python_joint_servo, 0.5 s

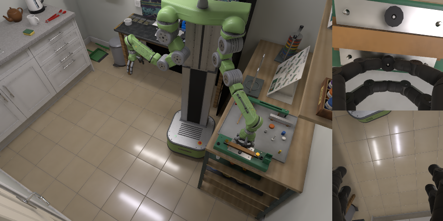R joints 101 -36 72 79 116 153 33, 21 -514 143, 0 0 -100, 95 -31 0, 126, tips 18 -74 147, 18 74 147, -18 74 147, -18 -74 147. L joints 35 -21 93 13 32 -101 81, 415 434 59, 0 0 -100, -10 -100 0, 14, tips 18 15 130, 18 -15 131, -18 -5 129, -18 5 129. Torso joints 786. Base. Camera 1246 241 1341, -57 -24 -79, -34 94 -4
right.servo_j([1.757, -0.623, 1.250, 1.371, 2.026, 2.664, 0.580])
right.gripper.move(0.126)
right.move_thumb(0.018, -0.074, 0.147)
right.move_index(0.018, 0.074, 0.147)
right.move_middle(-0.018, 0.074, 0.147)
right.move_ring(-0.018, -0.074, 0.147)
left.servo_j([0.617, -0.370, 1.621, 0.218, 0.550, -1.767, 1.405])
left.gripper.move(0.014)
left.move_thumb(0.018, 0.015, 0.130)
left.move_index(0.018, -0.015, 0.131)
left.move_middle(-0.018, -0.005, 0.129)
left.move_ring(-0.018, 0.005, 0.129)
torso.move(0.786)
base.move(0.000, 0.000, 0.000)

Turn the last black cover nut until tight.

left.servo_j([0.621, -0.357, 1.597, 0.236, 0.554, -1.778, 1.231])
left.gripper.move(0.001)
left.move_thumb(0.018, -0.012, 0.107)
left.move_index(0.018, 0.023, 0.092)
left.move_middle(-0.018, 0.028, 0.093)
left.move_ring(-0.018, -0.029, 0.093)
